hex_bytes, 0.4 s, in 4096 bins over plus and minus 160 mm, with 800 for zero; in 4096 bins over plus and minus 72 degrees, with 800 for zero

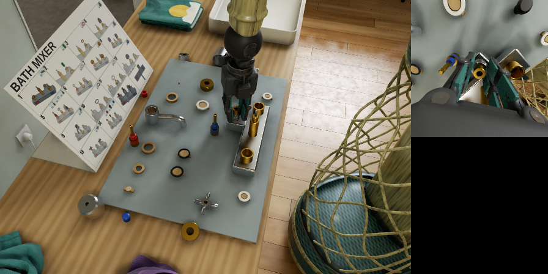R 86 720 676, 0 100 0, 98 0 20, 27. Camera 797, 0 78 63, 100 0 0

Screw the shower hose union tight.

800800800800800800A09
